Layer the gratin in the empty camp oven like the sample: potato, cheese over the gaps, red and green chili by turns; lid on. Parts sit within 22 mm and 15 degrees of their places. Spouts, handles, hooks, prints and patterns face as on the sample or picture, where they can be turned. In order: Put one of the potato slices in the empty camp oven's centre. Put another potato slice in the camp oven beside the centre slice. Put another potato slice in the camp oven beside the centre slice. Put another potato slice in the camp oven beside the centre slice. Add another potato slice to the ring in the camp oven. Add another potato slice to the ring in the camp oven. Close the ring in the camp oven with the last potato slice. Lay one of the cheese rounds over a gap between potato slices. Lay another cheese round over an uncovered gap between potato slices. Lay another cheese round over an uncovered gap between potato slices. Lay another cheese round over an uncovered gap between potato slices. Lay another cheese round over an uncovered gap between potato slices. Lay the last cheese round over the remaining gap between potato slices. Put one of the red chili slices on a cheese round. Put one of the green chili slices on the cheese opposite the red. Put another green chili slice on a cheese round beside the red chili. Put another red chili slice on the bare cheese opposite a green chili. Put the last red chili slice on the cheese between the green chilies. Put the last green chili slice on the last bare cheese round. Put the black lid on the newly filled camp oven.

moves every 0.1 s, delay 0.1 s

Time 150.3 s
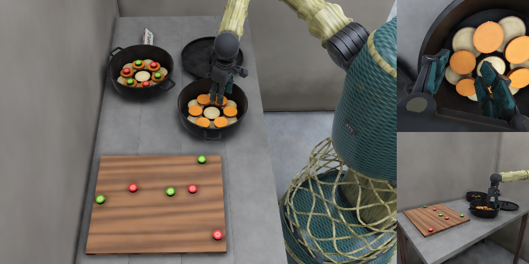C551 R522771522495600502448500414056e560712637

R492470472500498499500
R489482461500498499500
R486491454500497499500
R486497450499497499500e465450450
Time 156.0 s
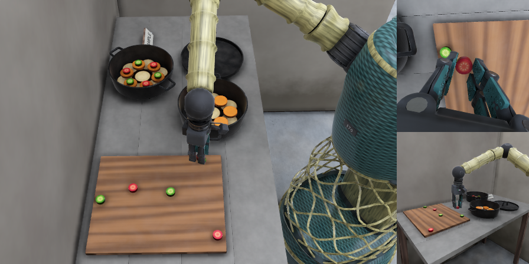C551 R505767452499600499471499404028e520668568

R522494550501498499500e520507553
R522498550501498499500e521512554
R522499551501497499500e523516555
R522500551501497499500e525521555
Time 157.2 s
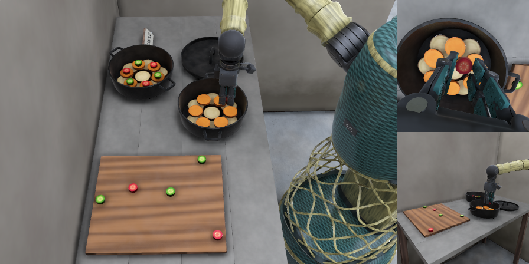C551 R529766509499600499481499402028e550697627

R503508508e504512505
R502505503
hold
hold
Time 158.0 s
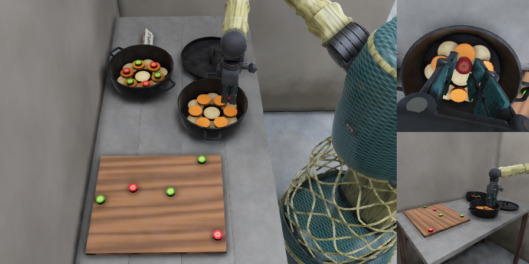C551 R529771511500600500481500402028e551701629

R501525499500499500500
R501522500
R500516500
R500511500
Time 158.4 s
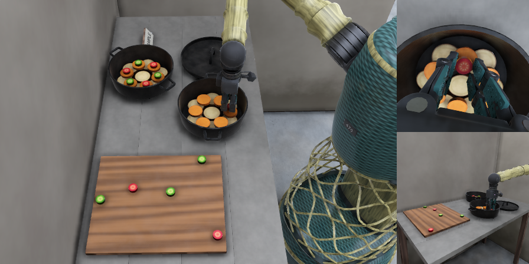C551 R529781511500600500482500402028e550702628

R500508499
R501504499
R501501500
hold
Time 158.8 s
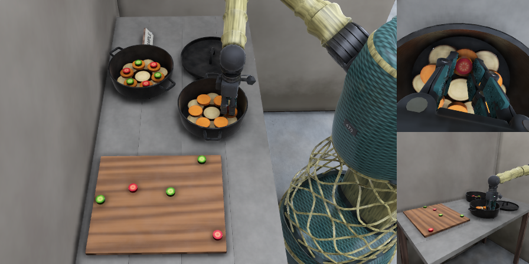C551 R530783511500600500482500402028e549702627

R500500500
R500500499501500500512
hold
hold
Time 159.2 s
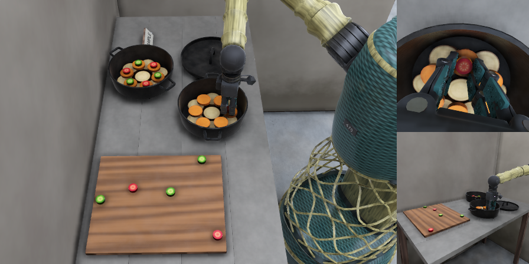C551 R529783511500600501482501402041e549702627

hold
R500498500
R500488500
R500476498
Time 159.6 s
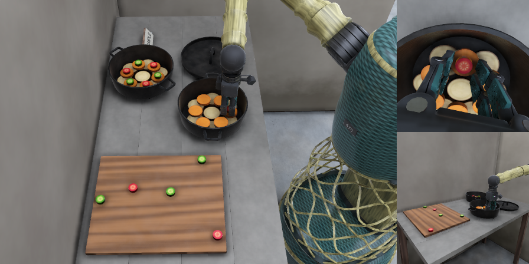C551 R529780511500600501482500402041e549701627

R496464492e499487496
R490459483
R481469470500499500500
R474484458500498500500
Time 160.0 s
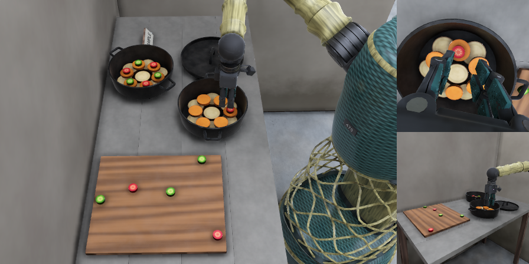C551 R524765501500600500483500401041e546690621

R471494452e466460447
R471499451500498500500e467470447
R470501452e469476446
R470501452499498500500e472481448
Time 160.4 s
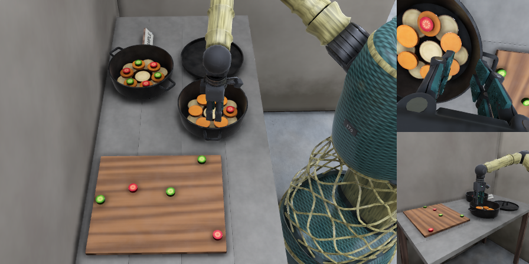C551 R513765483500600501485501401040e532675597

R470500451e475485448
R470502452499498501500e477490449
R471505452499498501500e477495449
R471509453e478499450
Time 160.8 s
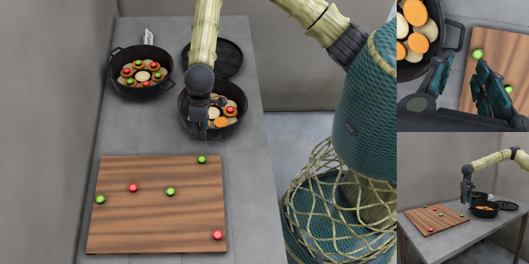C551 R500765462500600501488501401040e521670574

R471514454499498501500e479504450
R473517456e481508452
R475518459500498501500e483510456
R477518463
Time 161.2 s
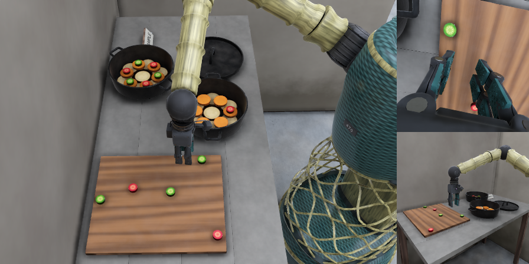C551 R489771443500600501490501400041e513673553

R480517468499499501500
R483515473499499501500
R486513478e492512477
R488511481
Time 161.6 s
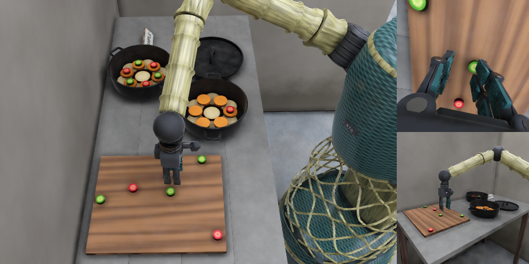C551 R481778430500600501492501400041e509677539

R491508486
R494504490
R497502495500499500500
R499501498
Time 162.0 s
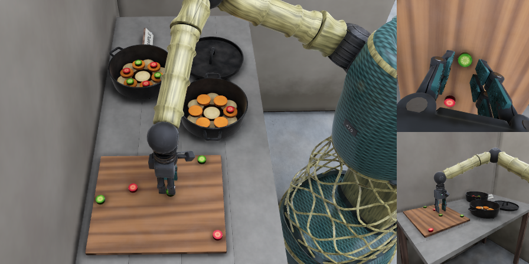C551 R478780426500600501492501400041e508679534

hold
hold
hold
hold
R500507500500500500507
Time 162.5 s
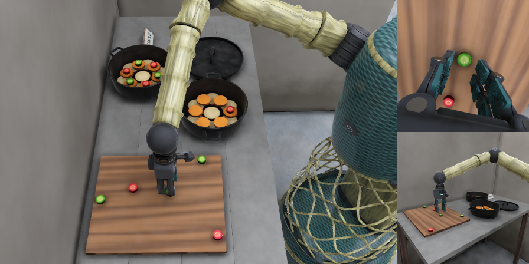C551 R478780426500600501493501400041e508679534

R500513500
R500515500
R500513500e497508500
R501511500
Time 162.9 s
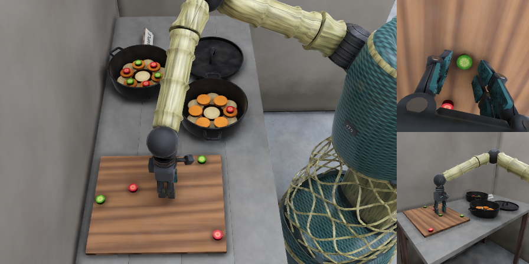C551 R478785426500600501493501400047e507682533

R500509500
R500505499
hold
hold
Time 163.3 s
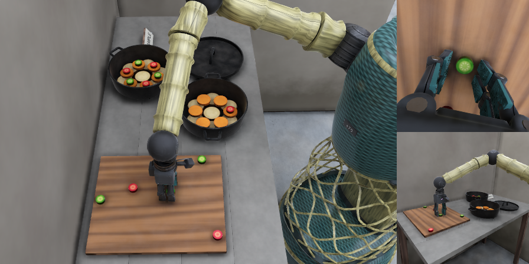C551 R478789426500600501493501400048e506683532

hold
R500500500499500500481
hold
R501499500
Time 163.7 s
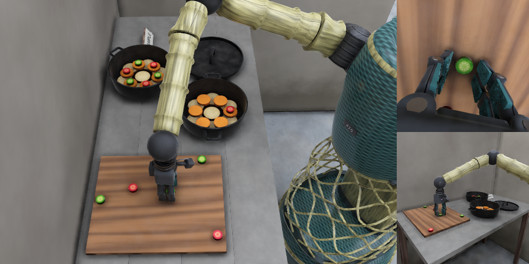C551 R478789426500600500492500400029e506683533

hold
R501494500
R500483501
R501475503e504490508
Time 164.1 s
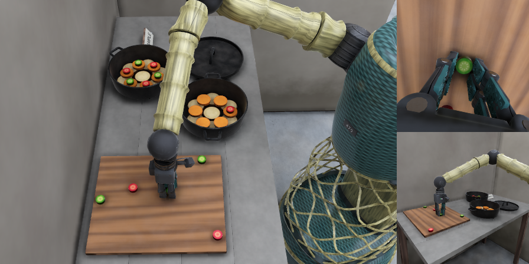C551 R478784426500600500492500400029e507681533

R503473506e505489511
R503480506e505490510
R501491503e502496505
hold
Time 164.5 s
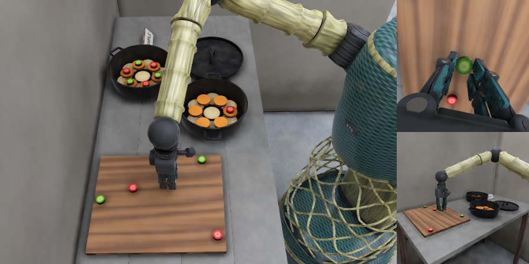C551 R479777428500600500493500400029e509678537

R500500500
hold
hold
hold
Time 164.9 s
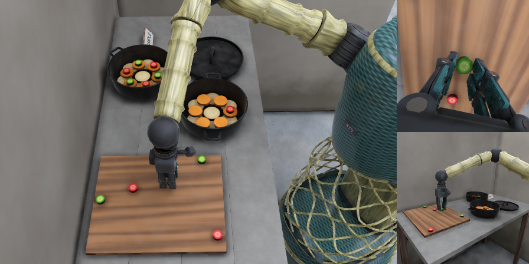C551 R479777428500600500493500400029e508678537

R503497509
R506493522
R509488536500499500500e508494537
R510486545500498500500e511495547
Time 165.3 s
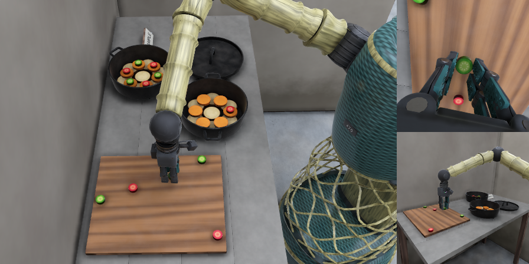C551 R481775437500600500493500400029e511676546

R511485550e514495552
R512485551501498500500e517496553
R513486551e518499552
R512487551501498499500e520502552
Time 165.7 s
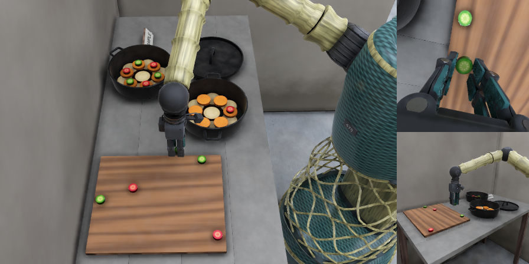C551 R486768459499600500496500400029e517674570

R512488552500498499500e522505553
R513491552500498499500e524509553
R512494552501498500500e524514551
R512498550
